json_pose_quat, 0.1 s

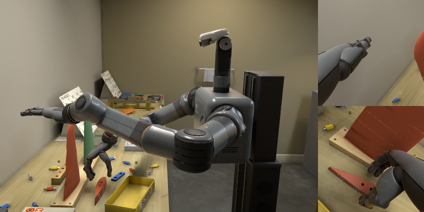R 524 -2 73, -18 14 -97, 98 -8 -19, 56, tips 17 10 124, 27 83 125, 6 83 125, -16 83 121. L 668 150 294, 44 -25 -86, -74 44 -50, 28, tips 58 -103 74, 33 -143 97, 6 -153 101, -22 -144 97. Base. Camera 362 1148 610, -6 -98 -21, -100 6 2
{"right": {"position": [0.524, -0.002, 0.073], "rotation": [0.111, -0.735, -0.669, 0.020], "gripper": 0.056, "thumb": [0.017, 0.010, 0.124], "index": [0.027, 0.083, 0.125], "middle": [0.006, 0.083, 0.125], "ring": [-0.016, 0.083, 0.121]}, "left": {"position": [0.668, 0.150, 0.294], "rotation": [0.134, -0.480, 0.838, -0.224], "gripper": 0.028, "thumb": [0.058, -0.103, 0.074], "index": [0.033, -0.143, 0.097], "middle": [0.006, -0.153, 0.101], "ring": [-0.022, -0.144, 0.097]}, "base": [0.000, 0.000, 0.000]}

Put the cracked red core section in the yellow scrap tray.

{"right": {"position": [0.524, -0.001, 0.071], "gripper": 0.057, "thumb": [0.018, 0.010, 0.124], "middle": [0.006, 0.083, 0.124], "ring": [-0.016, 0.084, 0.121]}, "left": {"ring": [-0.022, -0.144, 0.098]}}
